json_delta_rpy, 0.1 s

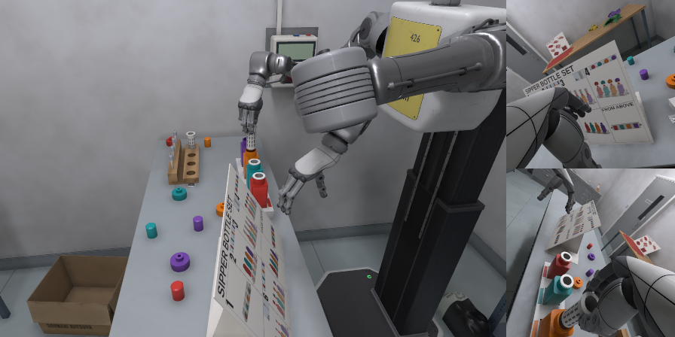R 484 -261 233, 6 2 -100, 50 86 5, 25, tips 15 28 134, 25 69 135, 7 69 135, -11 47 60. L 403 139 207, 0 0 -100, -94 -34 0, 104, tips 9 10 133, 25 -112 135, 6 -113 135, -11 -113 131. Base. Camera 623 790 696, -12 -85 -51, -99 14 1

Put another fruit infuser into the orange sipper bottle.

{"right": {"position": {"x": -0.2, "y": -0.9, "z": -2.0}, "rotation": {"roll": 0.2, "pitch": 0.5, "yaw": 0.0}, "grip": 0.10}}
